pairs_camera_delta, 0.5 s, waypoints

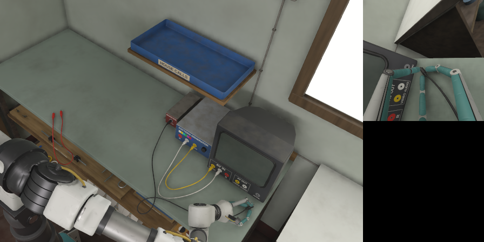R 276 359 1418, 73 9 68, -52 72 46, 19, tips 0 -18 199, 15 4 198, -15 4 199. Base. Camera 1283, 8 -66 -74

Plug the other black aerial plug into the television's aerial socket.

position x=+0 y=+3 z=+3 rotation rx=-0.1 ry=-0.1 rz=+0.1 grip=-19 thumb thumb_x=+0 thumb_y=+7 thumb_z=-2 index index_x=-8 index_y=-1 index_z=-2 middle middle_x=+8 middle_y=-1 middle_z=-2 | base forward=+0 left=+0 turn_left=+0.0
